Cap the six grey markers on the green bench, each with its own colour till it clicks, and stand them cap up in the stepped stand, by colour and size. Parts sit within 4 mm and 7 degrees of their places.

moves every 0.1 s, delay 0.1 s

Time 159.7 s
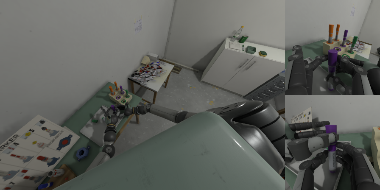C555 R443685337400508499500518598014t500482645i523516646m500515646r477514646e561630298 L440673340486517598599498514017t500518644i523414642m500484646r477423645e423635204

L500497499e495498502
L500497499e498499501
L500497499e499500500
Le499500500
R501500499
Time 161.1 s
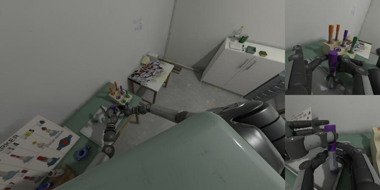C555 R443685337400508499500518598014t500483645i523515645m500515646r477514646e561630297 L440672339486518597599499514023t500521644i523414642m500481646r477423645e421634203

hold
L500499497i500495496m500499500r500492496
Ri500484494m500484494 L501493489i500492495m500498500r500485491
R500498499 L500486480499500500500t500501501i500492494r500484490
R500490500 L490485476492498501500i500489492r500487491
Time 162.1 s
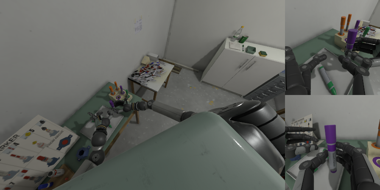C555 R443669341400508502503515599014t500483645i523515646m500515646r477514646e568629297 L428666325478548585598510519030t500525645i523399630m500477646r477401632e413630193

R502454522504508501500 L472501490474503511500i500498498r500496496e480494517
R502457524504511501500 L472503491473506512500r500496496
R502460526505516501500 L472503493473509513500i500496497
R502467526505519501500 L475505494473513513500r500496496
R502477527505523501500 L476506494473518514500i500497497
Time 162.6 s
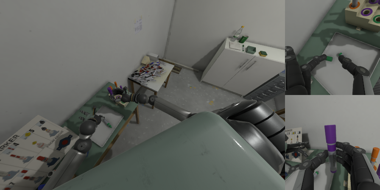C555 R444646355403506524525507597014t500483645i523515646m500515646r477514646e575628293 L413668320471578556593537497031t500525645i523399631m500477646r477401632e404627201

R502489526504526501500 L477508495473523514500i500499499
R502504523503527501500 L478510497472530515500
R501517518503525501500 L479513500472536515500
R500531514503523501500 L483515502473541513500
R499540510502520501500e460506480 L489515503475543512500
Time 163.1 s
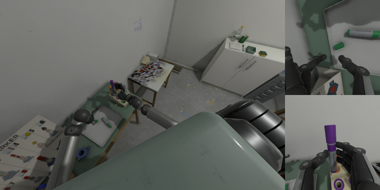C555 R445647369424502565565502576014t500483645i523515646m500515646r477515646e563636278 L400674319469591527560541432031t500525645i523397629m500477646r477401632e416633212

R499543504501515501500 L497516505479543511500
R500538501501510500500 L504516507483539509500r500496496
R500530499501506500500 L509515506487530506500
R501519500501503500500 L510512505493517503500
R501509500500502500500 L507507502497508501500
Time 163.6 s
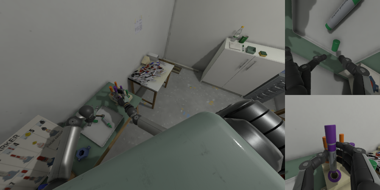C555 R445667372440500580580501560014t500483645i523515646m500515646r477514646e547637271 L401683322468593518495517402031t500525645i523397629m500477646r477401633e416632223

Lr500496496
hold
R501499499
L501499500r500496496
hold
hold
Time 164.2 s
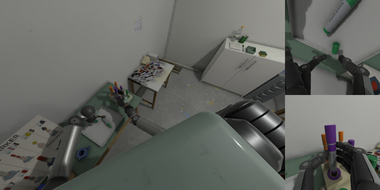C555 R445668372441500581581501559014t500483645i523515646m500515646r477514646e544637271 L401685322469593517490515402031t500525645i523397629m500477646r477402633e415631225

Lr500496496
R501500499 L500502499497501499500t500499500m500502500
R500501499500500499500 L500509499492503498500t500494498i500503503m500509497r500497497
R500503500500500498500 L500514500490504497500t500499500i500501500m500502500r500496496
R500506500 L501515500491503497500t500493498i500503503m500509497r500497498
R501508499 L501511500493502498500t500501501i500499499m500496502r500496496
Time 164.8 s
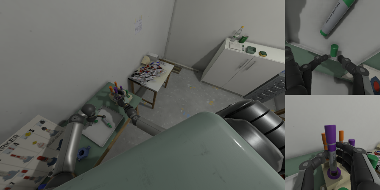C555 R445669372441501581581500559014t500483645i523515646m500515646r477514646e544637271 L401689322472596509487506401023t500522644i523398630m500482645r477403634e419632230

R501508499 L500505499
R501505499 Lr500497497
R501503499 Lr500497498
Lm500499500
L501499499
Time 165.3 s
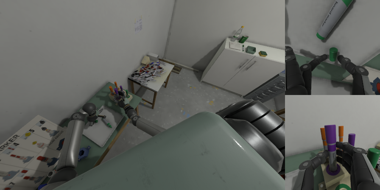C555 R445673372441501581581500559014t500483645i523515646m500515646r477514646e543637271 L401692322474596504486500401027t500523645i523399631m500478647r477398629e420631233

Lt500501500
R500501499 L500502499
R500505499 L500506499500501500500
R501508499 L500508499
R501508499 L500507499
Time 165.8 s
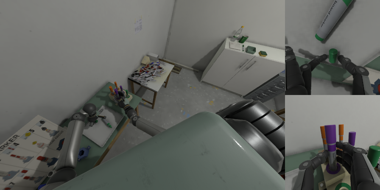C555 R445675372441502581581500559014t500483645i523515646m500515646r477514646e542637272 L401694322474596504485500401028t500524645i523399631m500478647r477397629e419631233

R501507500 L501505499
R501505500 L501504499
hold
R501500499
L501500499
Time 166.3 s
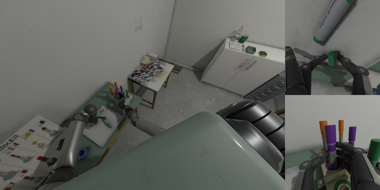C555 R445678372441501581581500559014t500483645i523515646m500515646r477514646e540636272 L401696322474596504485500401028t500524645i523399631m500478647r477397629e418631233

hold
hold
hold
hold
hold
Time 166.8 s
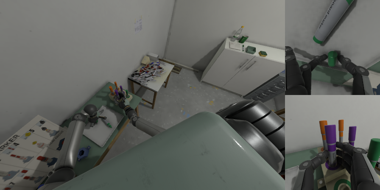C555 R445678372441501581581500559014t500483645i523515646m500515646r477514646e540637272 L401696322474596504485500401028t500524645i523399631m500478647r477397629e418631233

hold
hold
hold
hold
hold
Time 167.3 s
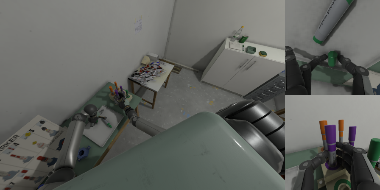C555 R445678372441501581581500559014t500483645i523515646m500515646r477514646e540636272 L401696322474596504485500401028t500524645i523399631m500478647r477397629e418631233

Lt500500501
hold
hold
hold
hold
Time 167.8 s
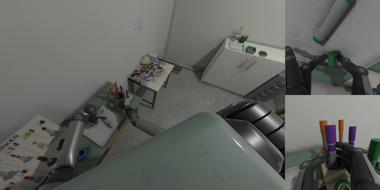C555 R445678372441501581581500559014t500483645i523515646m500515646r477514646e540637272 L401696322474596504485500401027t500523645i523399631m500478647r477397629e418631233

L500500500500500499500t500501500
hold
hold
hold
hold
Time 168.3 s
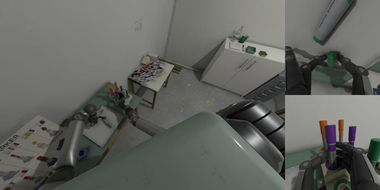C555 R445678372441502581581500559014t500483645i523515646m500515646r477514646e540636272 L401696322475597504485500401028t500524645i523399631m500478647r477397629e418631233

Lt500501500
hold
hold
hold
L501500499
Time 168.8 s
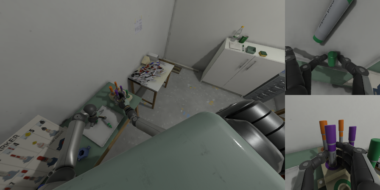C555 R445678372441501581581500559014t500483645i523515646m500515646r477514646e540636272 L401696322475597504485500401028t500524645i523399631m500478647r477397629e418631233

hold
hold
hold
hold
hold
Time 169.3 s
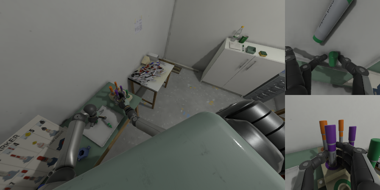C555 R445678372441502581581500559014t500483645i523515646m500515646r477514646e540636272 L401696322475597504485500401028t500524645i523399631m500478647r477397629e418631233

hold
hold
hold
hold
hold
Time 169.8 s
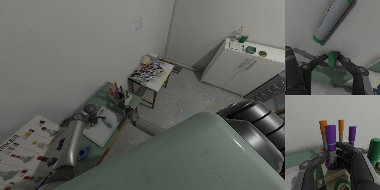C555 R445678372441502581581500559014t500483645i523515646m500515646r477514646e540636272 L401696322475597504485500401028t500524645i523399631m500478647r477397629e418631233

hold
Rt500520491i500489496m500489496r500489496 Lt500498500m500502500
Rt500506498i500497499m500497499r500497499 Lt500495500m500505500
Rt500499500i500501500m500501500r500501500
Lt500495500m500505500
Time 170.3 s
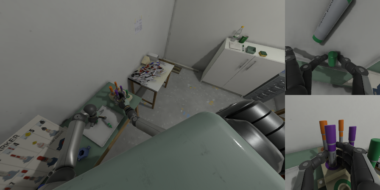C555 R445678372441501581581500559016t500482645i523516646m500516647r477515647e540637272 L401696322475597504485500401024t500522645i523399631m500481647r477397629e418631233

Rt500500499i500501500m500501500 Lt500498500m500502500
Rt500500499r500501500 Lt500489496i500501500m500517493r500502502
Rt500497500i500503500m500503500r500503500 Lt500479490i500503503m500532483r500505504
Rt500495500i500505500m500505500r500507500 Lt500472486i500506505m500540475r500506505
Rt500495500i500505500r500505500 Li500506505r500506505
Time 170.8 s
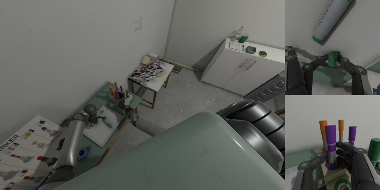C555 R445678372441502581581500559021t500479645i523518646m500518647r477518647e540636272 L401697322475597504485500401017t500519644i523402633m500484646r477400632e418631233

Rt500497500 Lt500479491i500507505m500532483r500506505
Rt500499500i500501500 L500496499t500485494i500507505m500524489r500506505
R503498497m500501500 L500485499t500488496m500519492r500507505
R504496494 L502473501501496500500r500506504
R506494492 L508464503506482500500
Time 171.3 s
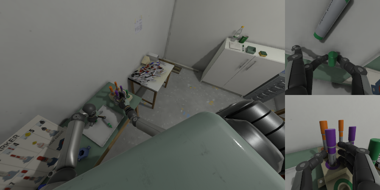C555 R446678371441502581581500559029t500475645i523522646m500522647r477522647e541637272 L401692322475597504486500401018t500519644i523413641m500484646r477409639e420631232

R508493491 L515460506511468499500t500486495m500521491r500503502
R508494489 L522462509514461497500r500503502
R507494488 L528467512516460495500t500483493m500525488
R508495487 L532473513517461494500t500480491m500529485r500501500
R508496485 L534476514518462493500t500478490m500533482r500499499
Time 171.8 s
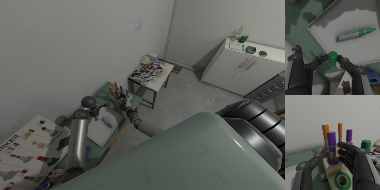C555 R449675366441502581581500559029t500475645i523522646m500522647r477522647e546638267 L412673327477597511547522415018t500519644i523413641m500484646r477414642e429634233

R509497483e513501491 L537477516520464491500t500475488m500536479r500500499
R509496483 L539479516521467489500t500473487m500540476r500503501
R510495484 L541482516523470487500r500505502
R509495484 L541485517524474486500r500506503
R509495484 L540488517525480485500r500506503
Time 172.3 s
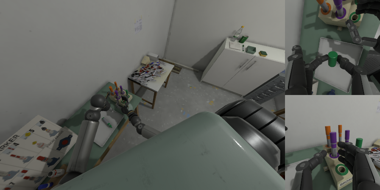C555 R454673357441502581581500559029t500475645i523522646m500522647r477522647e553638260 L433662337482592536591529472017t500518644i523413641m500484646r477418643e428634231

R509494485 L539490516526484484500t500476489m500536479
R509493486 L536493514525489485500t500475488m500538478e478496490
R507491489 L534496514524494486500t500474487m500540476e478495492
R502491499 L530501512524498487500
R498493509 L527504510523500488500
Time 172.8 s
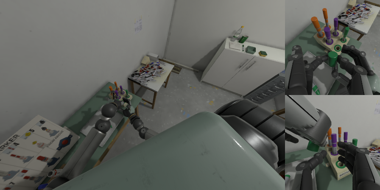C555 R458669351441502581581500559029t500475645i523522646m500522647r477522647e560637254 L453658347493570571600507503017t500518644i523413641m500484646r477422645e417632227

R495495514 L521507507521501491500
R495497514 L516508505518502494500
R496498510 L509508503513502496500
R496499506 L506508500509502497500t500476489m500536479
Lt500475488m500538477
